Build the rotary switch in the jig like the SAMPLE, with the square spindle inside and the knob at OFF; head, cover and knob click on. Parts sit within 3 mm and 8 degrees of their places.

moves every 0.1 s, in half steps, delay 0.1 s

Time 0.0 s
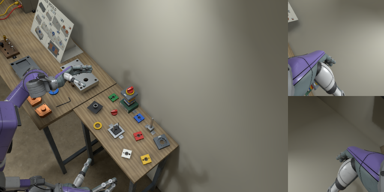C553 R480717330560501580580496440096t515488623i521606624m504606625r487607622e428773255 L452721442600501490490491401096t515512623i521394624m504394625r487393622e374766471

hold
R498494501e502500499 L499492498e519512493
R498478499e505488509 L498478499e552528478
R498460499e505474511 L498462499e572532460
R500450500e503462510 L498452501499500498500e575522449
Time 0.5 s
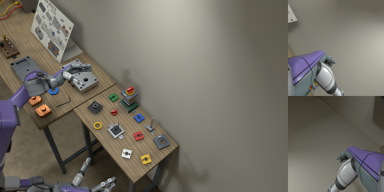C553 R480714329560501580580496440096t515488623i521606624m504606625r487607622e429772256 L451718441599501490490491401096t515512623i521394624m504394625r487393622e379768469

R500452500500500500500e505462511 L501450502e577516438
R500460500e503470510 L502460501e561508442
R502468499e499470504 L504468499e552506441
R502478501e496476499 L502478501500498500500e550514433
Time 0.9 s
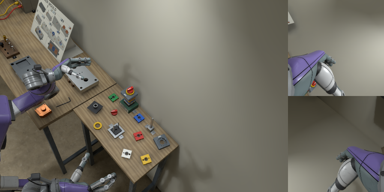C553 R480704329560501580580496441096t515488623i521606624m504606625r487607622e430764259 L451708442599501490490491401096t515512623i521394624m504394625r487393622e394771458

R504492501 L504492501e547522434
Le525516462
L502502499
hold
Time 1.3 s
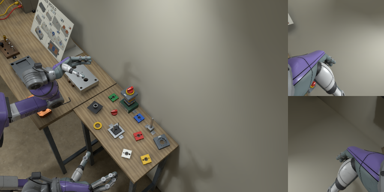C553 R480703329560501580580496440096t515488623i521606624m504606625r487607622e429762258 L452706442599502490490491401096t515512623i521394624m504394625r487393622e403775446

hold
B501499501
B506496507
B513490516
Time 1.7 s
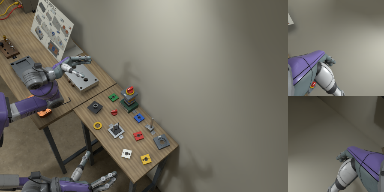C553 R480702330559501580580496441096t515488623i521606624m504606625r487607622e429761258 L451706442600501491491491401096t515512623i521394624m504394625r487393622e403775446

B522484526
R506502498 B531478536
B538474543
B543471549
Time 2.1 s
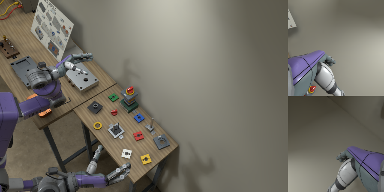C553 R493702338552501585585496448096t515488623i521606624m504606625r487607622e446761262 L455706448600501499499491400096t515512623i521394624m504394625r487393622e406775447

B546469553
B549468557
B549468556
B548468555
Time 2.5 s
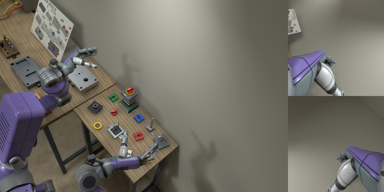C553 R516702357538501593593496462096t515488623i521606624m504606625r487607622e480761274 L461706459599501515515491402096t515512623i521394624m504394625r487393622e412775450

B544470551
B540473546
B533478539
B527482532
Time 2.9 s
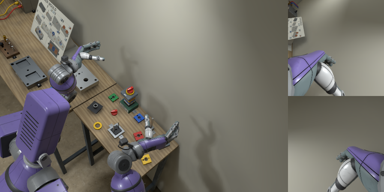C553 R535703377524501597597496476096t515488623i521606624m504606625r487607622e512761290 L465706470595501530530491405096t515512623i521394624m504394625r487393622e417775454

B519487523
B509493511
hold
hold
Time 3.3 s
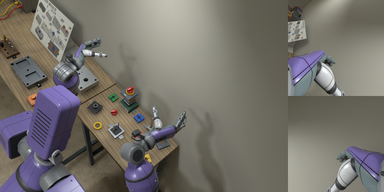C553 R541703386518501598598496482096t515488623i521606624m504606625r487607622e526761300 L466706474594501535535491407096t515512623i521394624m504394625r487393622e419775457

hold
hold
hold
hold
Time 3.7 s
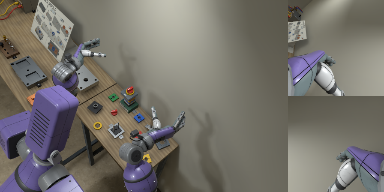C553 R540703386518501598598496482096t515488623i521606624m504606625r487607622e525761300 L465706474594501535535491407096t515512623i521394624m504394625r487393622e419775456

hold
Rm500499500
Ri498500500m500485500r500492501
Ri496500500m500453485r500462496
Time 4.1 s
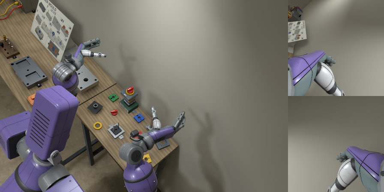C553 R540702386518501598598496482096t515488623i521606624m504605625r487607622e526761300 L465706474594501535535491407096t515512623i521394624m504394625r487393622e419775456

Ri495500500m501445465r502437471
Rm502458453r502446450
Ri498500500m502482464r503472454
Rr501495472
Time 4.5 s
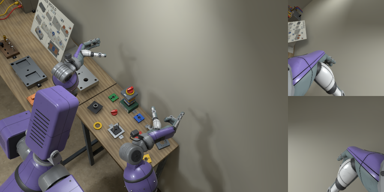C553 R540702386518501598598496482072t515488623i516604624m505546585r489541584e526761300 L465706474594501535535491407096t515512623i521394624m504394625r487393622e419775456

Rr500500490
Rr500501495
R498512501498496501500t500505501i500495501m500500499
R492536502494490502500t500511501i500489501
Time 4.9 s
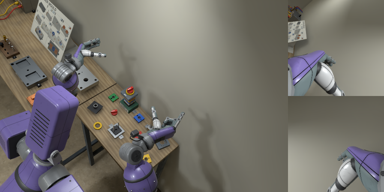C553 R540703386518501598598496482071t515488623i516605624m506544575r490540567e526761300 L465706474594501535535491407096t515512623i521394624m504394625r487393622e419775456

R488556503490482501500t500512501i500489501
R486568502486474502500t500513500i500488500
R486572504482470503500t500507500i500494500
R486572504482468501500t500506500i500494500
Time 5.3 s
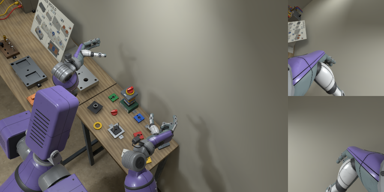C553 R537716386503510599600497498049t515503624i516590625m506544574r490540566e523766291 L465706474594501535535491407096t515512623i521394624m504394625r487393622e419775456

R486570504481466499500t500507500i500494500
R486570504481466499500t500517500i500484500m500500498r500500498
R487570506483468498500t500504500i500495500m500499500r501500500
R487570506482468496500t500496500i500504500m500500501r500500501
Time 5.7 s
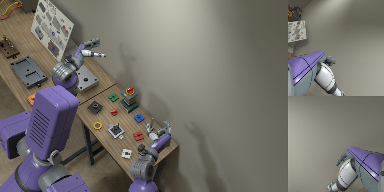C553 R533732387479523595597497523031t515515624i516579625m506544573r490540565e518769279 L465706474594501535535491407096t515512623i521394624m504394625r487393622e419775456

R487568506482468494500t500492500m500500501r500500501
R487566506484468494500
R487568506484468494500
R485570506483468492500
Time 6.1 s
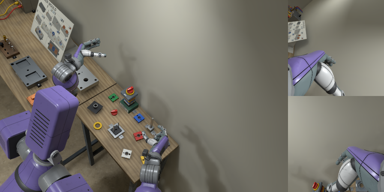C553 R529747388459535584589497545041t515508625i516586625m506543574r490540566e515770273 L465706474594501535535491407096t515512623i521394624m504394625r487393622e419775456

R484570508483468490500
R484570508483468490500
R486568508485468490500
R484572508486466487500
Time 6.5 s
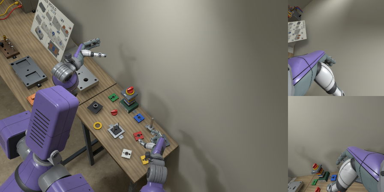C553 R525762389443548567576499565041t515508624i516586625m506543574r490540566e515775276 L465706474594501535535491407096t515512623i521394624m504394625r487393622e419775456

R484570508486466487500
R482572509486468487500
R482574509488468485500e507524527
R479574508490468484500
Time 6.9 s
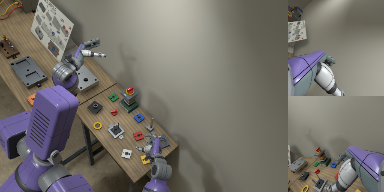C553 R521778390434559547557499582041t515508624i516586625m506543574r490540566e517782282 L465706474594501535535491407096t515512623i521394624m504394625r487393622e419775456

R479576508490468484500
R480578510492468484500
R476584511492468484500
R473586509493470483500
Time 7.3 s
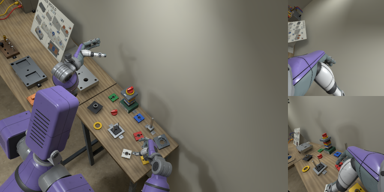C553 R516795391433570526536499593041t515508624i516586625m506543574r490540566e518788288 L465706474594501535535491407096t515512623i521394624m504394625r487393622e419775456

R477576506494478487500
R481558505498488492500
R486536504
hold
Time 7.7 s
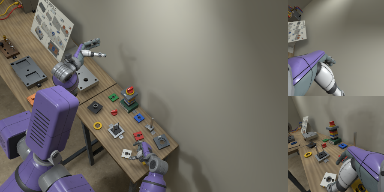C553 R512810392436575515523500597041t515508624i516586625m506543574r490540566e517794292 L465706474594501535535491407096t515512623i521394624m504394625r487393622e419775456

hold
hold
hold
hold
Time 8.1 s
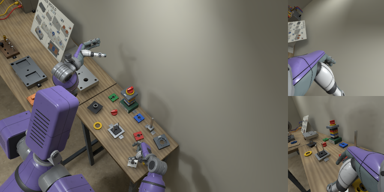C553 R511811392436575515523500597041t515508624i516586625m506543574r490540566e516795292 L465706474594501535535491407096t515512623i521394624m504394625r487393622e419775456

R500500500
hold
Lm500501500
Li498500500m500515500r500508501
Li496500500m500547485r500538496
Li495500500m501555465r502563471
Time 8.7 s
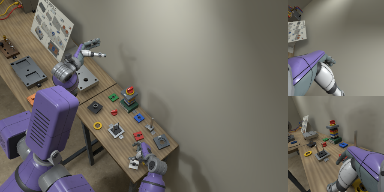C553 R511811392436575515523500597041t515508624i516586625m506543574r490540566e516795292 L465706474594501535535491407096t515512623i521394624m504397625r488395622e419775456

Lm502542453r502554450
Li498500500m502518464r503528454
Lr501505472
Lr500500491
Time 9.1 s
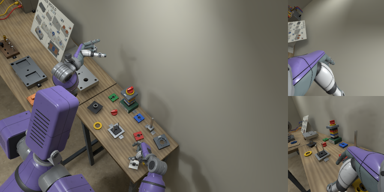C553 R511811392436575515523500597041t515508624i516586625m506543574r490540566e516795292 L465706474594501535535491407072t515512623i516396624m506455580r490460577e419775456

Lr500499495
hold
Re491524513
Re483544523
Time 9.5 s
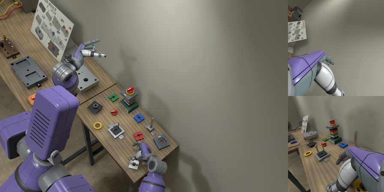C553 R511811392436575515523500597041t515508624i516586625m506543574r490540566e516795292 L465706474594501535535491407072t515512623i516394624m506457575r490460566e419775456

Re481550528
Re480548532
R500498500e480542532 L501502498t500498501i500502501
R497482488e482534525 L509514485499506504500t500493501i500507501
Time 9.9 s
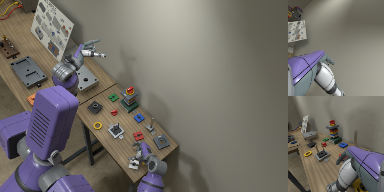C553 R511811392436575515523500597041t515508624i516586625m506543574r490540566e513803296 L465706474594501535535491407072t515512623i516394624m506457575r490460566e419775456

R491464475 L515530471498514509500t500488501i500512501
R489444457 L520542459497522513500t500486501i500512500
R485434444 L523546455496528518500e504520493
R483432436 L524546456495530520500e490514503
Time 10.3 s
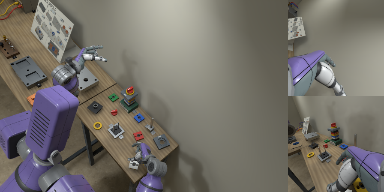C553 R510804387436576515523499597041t515508624i516586625m506543574r490540566e511805296 L468712468596507526527492404055t515502625i516408626m506457575r490460566e420778455

R480432433 L522544459497532519500t500497498i500505500e481510507
R480432433 L523544461499532521500t500501500i500508501m500500499e474508511
R480434431 L525542460499532521500t501483500i501523499m500500497r500500498e465504516
R483438434 L525542460501532520500t500497500i499500500m500500499r500500501e459500517
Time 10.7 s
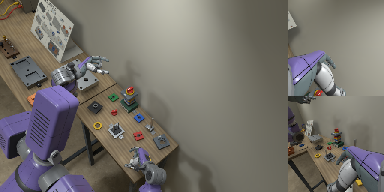C553 R506789373437576516523499597041t515508624i516586625m506543574r490540566e512798285 L473723458598522503505492400045t515495625i516414625m506457575r490460566e417781456

R484444440 L523542461503532520500m500500501r500500501e457498518
R487454452 L525544460504534522500r500500501e457494518
R491468465 L525540460503534520500i500496500m500500501e457492518
R495482483 L525540460505532519500e460486515
